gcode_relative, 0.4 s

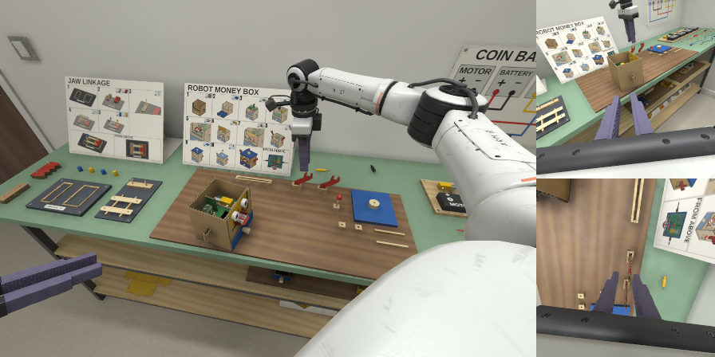R 521 -505 128, -6 -10 -99, 61 -79 5, 28. L 516 55 158, 12 -91 -39, -99 -13 0, 20. Base. Head -39 40. Camera 136 -53 558, 60 -48 -64, -63 -78 0

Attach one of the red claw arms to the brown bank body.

T1 G91 G1 X1.6 Y-7.6 Z-7.6 A-4.1 B2.6 C1.4 S28.4
